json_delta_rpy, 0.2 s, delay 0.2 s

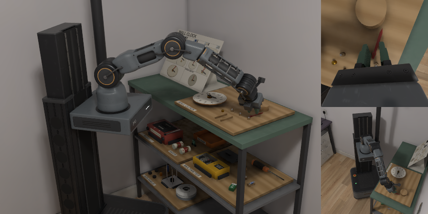R 672 178 54, 15 57 -81, 96 -26 0, 25. Base. Camera 793 -1488 765, -30 87 -39, 95 31 -4

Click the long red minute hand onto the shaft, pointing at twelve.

{}
